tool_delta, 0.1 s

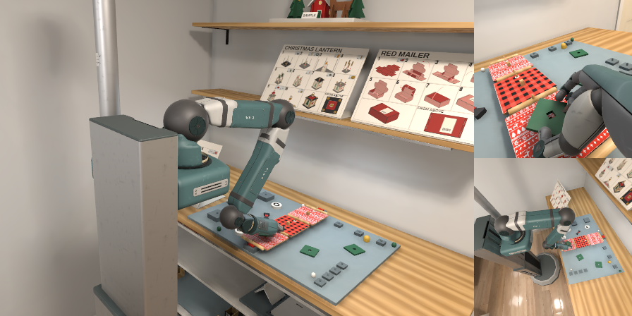R 140 640 1152, 7 66 75, 99 1 -10, 31, tips 15 15 109, 16 77 109, 7 45 66. Base. Camera 1582, 2 30 95, 100 -5 0

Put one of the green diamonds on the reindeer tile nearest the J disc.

R501501500502495500497t501502500i500498499m500500500 B500500500
